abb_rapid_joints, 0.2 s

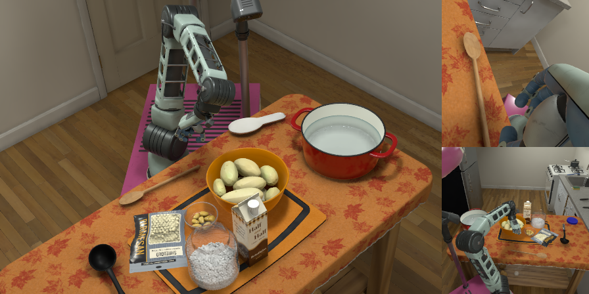R joints 29 -19 53 108 -14 100 118, 550 87 1069, 1 7 -100, -13 -99 -7, 15, tips 14 20 90, 14 59 92, 5 36 63, -8 34 56, -18 33 50. Camera 2018 375 2369, -74 -10 -67, -8 99 -7
MoveAbsJ [29.2,-18.8,53.5,108.1,-14.0,99.8,117.9], vmax, fine, tool0;
g_MoveTo 15.4;
Set_thumb [13.6,19.8,90.2];
Set_index [14.2,59.1,91.7];
Set_middle [5.3,36.5,62.6];
Set_ring [-8.4,33.7,55.8];
Set_little [-18.0,33.0,50.2];

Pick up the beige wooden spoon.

MoveAbsJ [32.6,-18.9,54.8,111.0,-11.7,99.9,125.4], vmax, fine, tool0;
g_MoveTo 15.1;
Set_thumb [13.7,19.6,90.3];
Set_middle [5.3,36.5,62.7];
Set_ring [-8.5,33.1,55.3];
Set_little [-17.7,33.1,50.2];
